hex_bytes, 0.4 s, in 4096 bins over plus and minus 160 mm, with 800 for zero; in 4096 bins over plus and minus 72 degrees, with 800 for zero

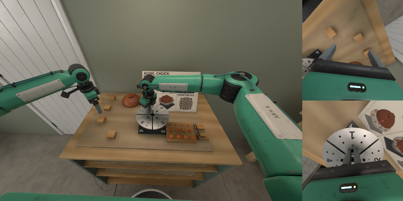R -17 491 457, -1 100 0, 62 1 79, 8. L -323 418 417, 0 100 -1, -69 0 72, 104. Base. Camera 605, 0 66 75, 100 0 0

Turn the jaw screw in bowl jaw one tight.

8008008008027FED52FF48008008008008008000D3800800800
